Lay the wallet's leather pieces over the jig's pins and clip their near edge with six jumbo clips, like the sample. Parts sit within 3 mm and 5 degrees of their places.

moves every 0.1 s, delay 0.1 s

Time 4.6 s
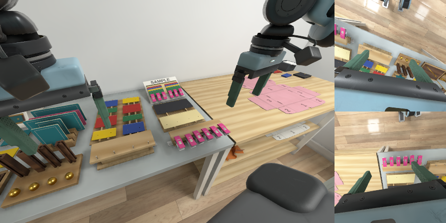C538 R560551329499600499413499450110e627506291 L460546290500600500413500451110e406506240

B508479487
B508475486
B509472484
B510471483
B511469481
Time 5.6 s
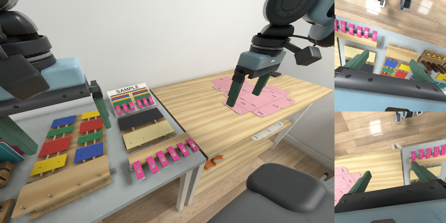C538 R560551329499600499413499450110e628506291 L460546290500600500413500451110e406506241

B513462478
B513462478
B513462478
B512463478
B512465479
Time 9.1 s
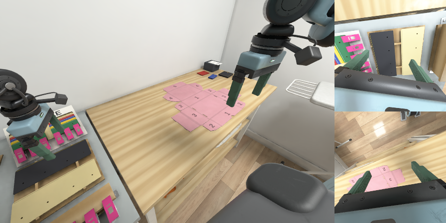C538 R560551329499600499413499450110e626506291 L407591317503600502547501412110e393545239

L476525494498484503500e497513497
L489511497499493502500
hold
L501500500500500500500
hold
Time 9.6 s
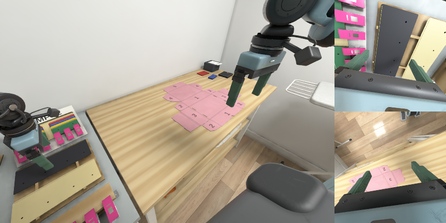C538 R560551329499600499413499450110e626506291 L398600315500600500564500423110e392548238

hold
L500507501500500500497
L500514501
L500521501
L500524501
L500521500
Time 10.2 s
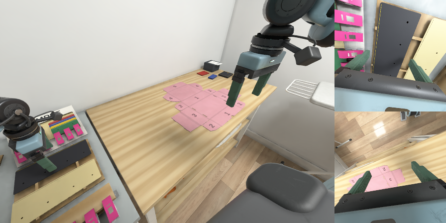C538 R560551329499600499413499450110e626506291 L398607315500600500564500423107e393552239

L500513500
L500507500
hold
L500501500
L500500500500500499488
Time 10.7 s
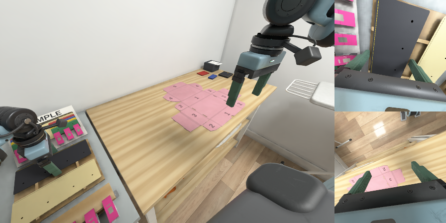C538 R560551329499600499413499450110e626506291 L398612316500600500564500423107e393554239

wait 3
L500500500
hold
hold
L500491500
L500480499
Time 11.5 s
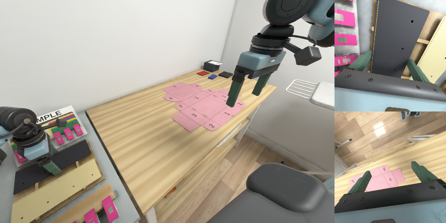C538 R560551329499600499413499450110e626506291 L398612315501600500564499423097e393554238

L499467495
L497459488
L492465474
L488479460500500500500
L486491452
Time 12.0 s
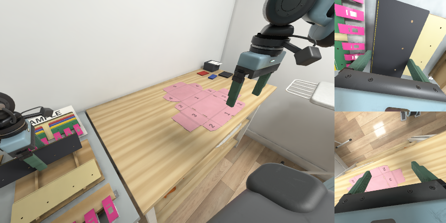C538 R560551329499600499413499450110e626506291 L395595307501600500564500423097e384546228

L486497449
L486501449
L485501449
L485501449
L485501449
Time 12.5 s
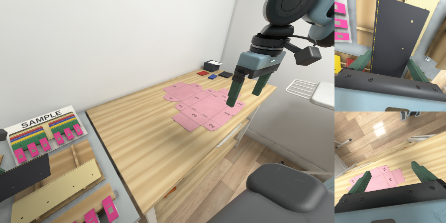C538 R560551329499600499413499450110e626506291 L387593280500600501564500423097e374547200

L486501450
L486500450
L485500450
L485500450
L487501452
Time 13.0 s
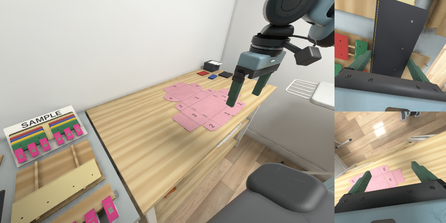C538 R560551329499600499413499450110e626506291 L379593252500600500564500423097e374546172

L488501458
L491502469
L494503480
L497503490
L499502496
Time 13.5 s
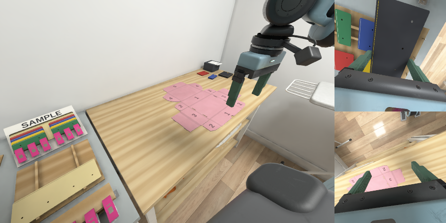C538 R560551329499600499413499450110e626506291 L374595234501600500564500423097e378545157

hold
L499501500
hold
L500500500
L501500499
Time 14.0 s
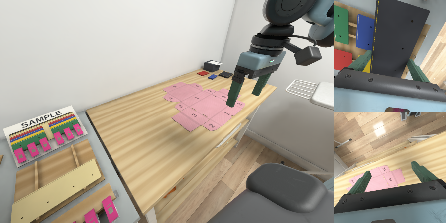C538 R560551329499600499413499450110e626506291 L374595234501600500564500423097e378545156

L502500494
L504500488
L507500480
L509500476
L507501480500499500500
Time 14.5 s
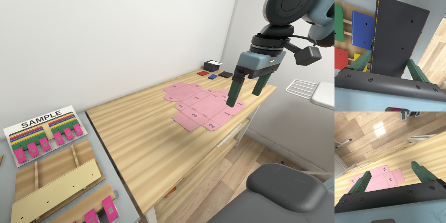C538 R560551329499600499413499450110e626506291 L376595227500600500564500423097e381543148

L505502487
L503502493
L501502498
hold
hold
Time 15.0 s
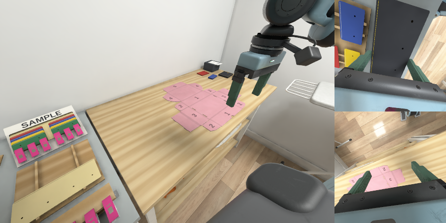C538 R560551329499600499413499450110e626506291 L378596222500600500564500424097e383543145

hold
L499500498500501500500
L499501497
L499502498
L500502500
L500503500
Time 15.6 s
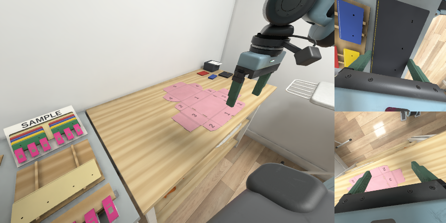C538 R560551329499600499413499450110e626506291 L378597221500600500564500423097e383542144

L500504500
L500506500
L500507500
L500506500
L500504500500500500508
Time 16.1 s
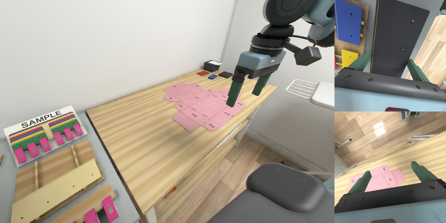C538 R560551329499600499413499450110e626506291 L378600221500600500564500423097e383543144

L500502500
hold
hold
hold
hold
L501492501
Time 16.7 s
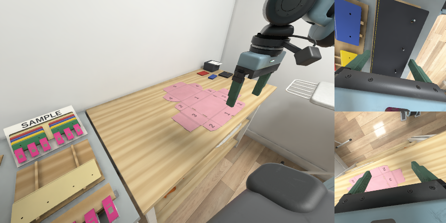C538 R560551329499600499413499450110e626506291 L378600221500600500564500423105e383543144

L502483504500500500494
L508477515
L515477527
L521485538
Re500500500 L524495543e483503546
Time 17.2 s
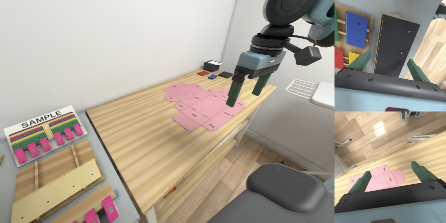C538 R560551329499600499413499450110e626506291 L382591230500600500564500423099e378544156

L525500544
L525499544
L525500544
L525500544
L525501545
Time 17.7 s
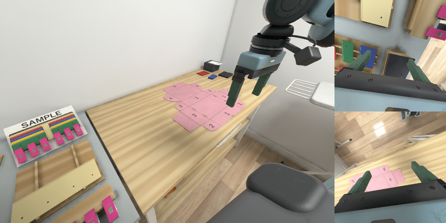C538 R560551329499600499413499450110e626506291 L396590254500600499564499423099e373546184

L525500544e503500550
L525500544e507498550
L524500544
L525506543
L523513540
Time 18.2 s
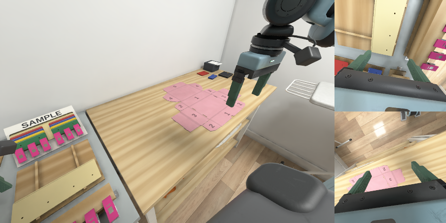C538 R560551329499600499413499450110e626506291 L410591279500600499564499423099e377547212

L518522532501499501500
L512528523
L507527513
L502520505
L501512501
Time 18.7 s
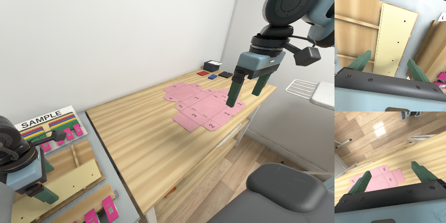C538 R560551329499600499413499450110e626506291 L418603292500600500565500424099e382553223

L500506500
hold
hold
hold
L499507500500501499500
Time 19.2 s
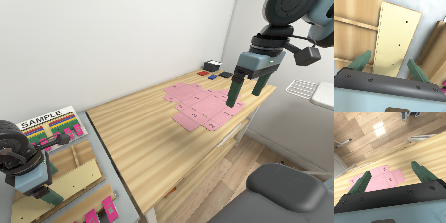C538 R560551329499600499413499450110e626506291 L418606292500600500565500424099e382554223

L499514500499501499500
L499515500
L500512500
L500508500
L500503500
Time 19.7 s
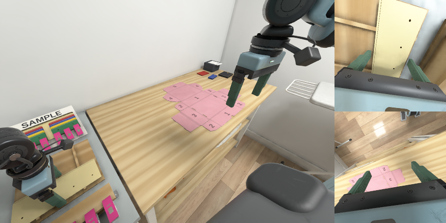C538 R560551329499600499413499450110e626506291 L418612292501600499564499423099e383557223

hold
L500500500500500499488
hold
L500500500
hold
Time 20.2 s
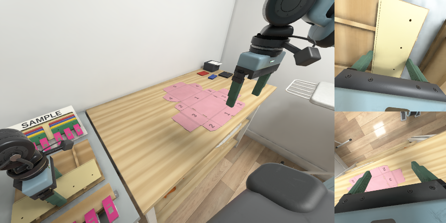C538 R560551329499600499413499450110e626506291 L418612292501600499564499423089e383557223

hold
L500500500500500500497
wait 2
L500491500
L500480499e498487500
L499466497
L496457492
L489460480
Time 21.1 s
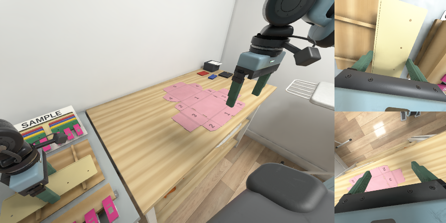C538 R560551329499600499413499450110e626506291 L417599290501600499564499423089e381550222

L482470467
L477484459
L475494456
L475499454
L475500454
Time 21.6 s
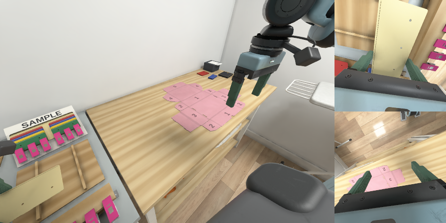C538 R560551329499600499413499450110e626506291 L405590269501600500564499423089e374547198

L475500454
L475501454500500500500
L475500454
L475500454
L475500454
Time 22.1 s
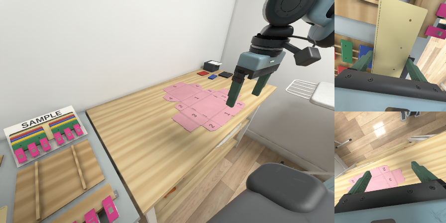C538 R560551329499600499413499450110e626506291 L391590243501600500564500423089e374546168

L475500455
L476503458
L479507462
L486512474
L493514487
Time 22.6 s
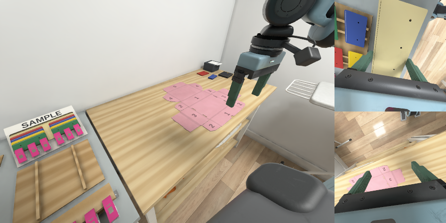C538 R560551330499600499413499450110e626506291 L379593222501600500564499423089e383542145

L497510495
L498506498
hold
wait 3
L501500500
L501501499
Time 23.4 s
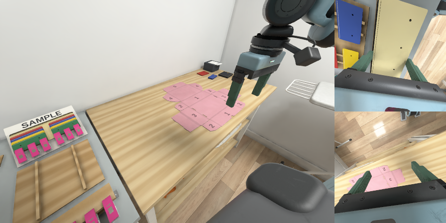C538 R560551329499600499413499450110e626506291 L378597221501600500564499423089e383542144

L500502499
L500502500
L500503500
L500505500
L500507500
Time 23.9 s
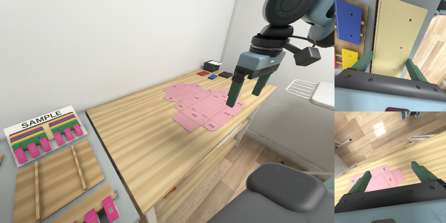C538 R560551329499600499413499450110e626506291 L378598221501600500564499423089e384542143

L500506500
L500503500500500500508
L500501500
hold
hold
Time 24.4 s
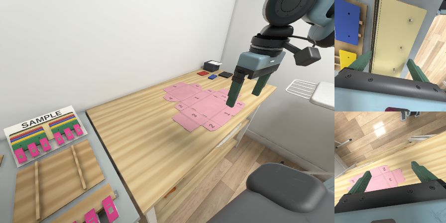C538 R560551329499600499413499450110e626506291 L378600221501600500564499423097e384542144

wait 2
L498493501
L494485504500500500492
L482484512500501500500
L470488519500502500500
L461493524
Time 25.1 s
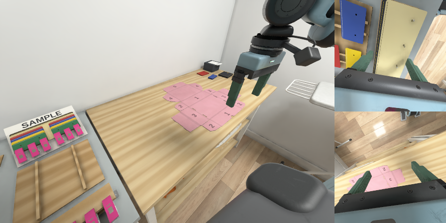C538 R560551330499600499413499450110e626506291 L373595224501600500563499422089e381543149

L458497526500502501500
L459500526500502501500e487504533
L458501526500502501500e489501534
L458500526500502501500
L458500526500502501500
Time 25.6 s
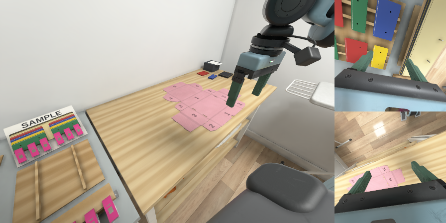C538 R560551329499600499413499450110e626506291 L350593238501600500560499420089e374545168

L457503526500502501500
L459507526500502501500
L466516521
L474524516501501501500
L484524509
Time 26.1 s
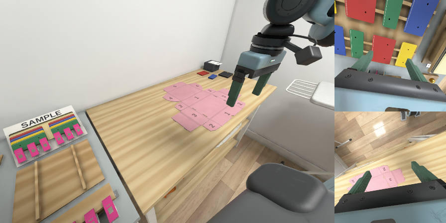C538 R560551329499600499413499450110e626506291 L330598251501600500558499418089e373548189

L493519503
L498512501
L500506500500500501500
hold
hold
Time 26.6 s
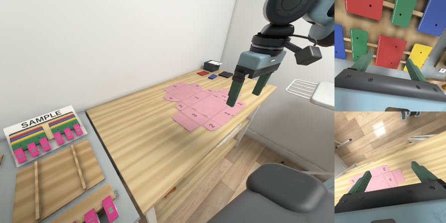C538 R560551329499600499413499450110e626506291 L327605253500600500557500418089e373550191

hold
L498508500
L496515500
L497516500
L499512500
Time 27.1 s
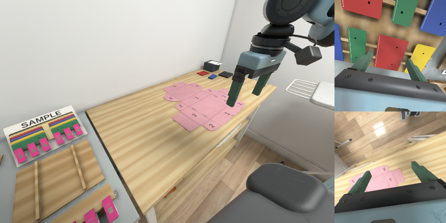C538 R560551329499600499413499450110e626506291 L326609253500600500558500418089e373552192

L500508499
L500504500
hold
hold
L500500500500501500488
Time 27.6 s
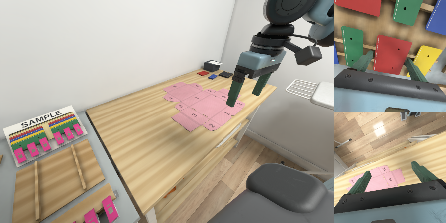C538 R560551329499600499413499450110e626506291 L326612253500600500557500418089e373552192

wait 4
L500500500500500500497
hold
hold
L500491500
L501481500
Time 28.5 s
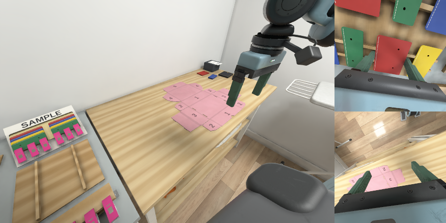C538 R560551329499600499413499450110e626506291 L326612253500600500557500418079e373552192

L504468499
L509460496500499500500
L523464492
L537476488500499500500
L544488484500498500500
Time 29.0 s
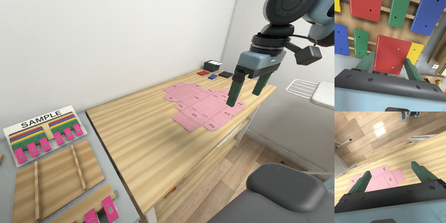C538 R560551329499600499413499450110e626506291 L333595251500600500558501418079e373546182

L547497483
L549501484499498499500
L549502484
L549501484500498499500
L549501483
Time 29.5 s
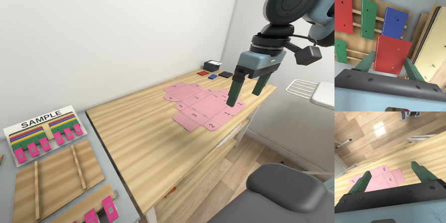C538 R560551329499600499413499450110e626506291 L359593241499600500560500420079e375546164

L549501483500498499500
L549501484
L546501485500499499500
L540503487500498499500
L530506491
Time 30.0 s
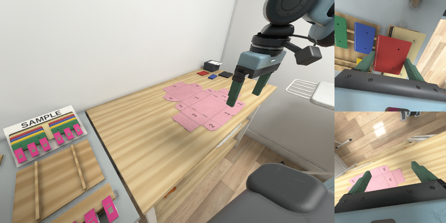C538 R560551329499600499413499450110e626506291 L384593232499600500563501422079e378544155

L518508494
L508507497
L503505499
hold
hold
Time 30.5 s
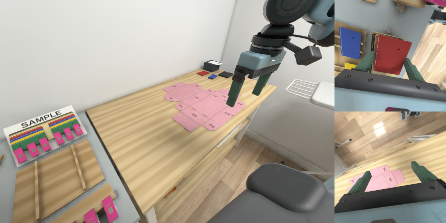C538 R560551329499600499413499450110e626506291 L392596230500600500563500423079e379545154

hold
L499500499
L498501498
hold
L499502499500499500500
L500503500
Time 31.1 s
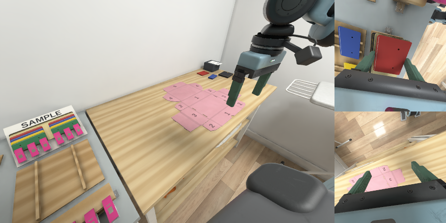C538 R560551329499600499413499450110e626506291 L391596230500600500563500423079e379545153

L500504500
L500504500
L500505500
L500505500
L500503500500500500508
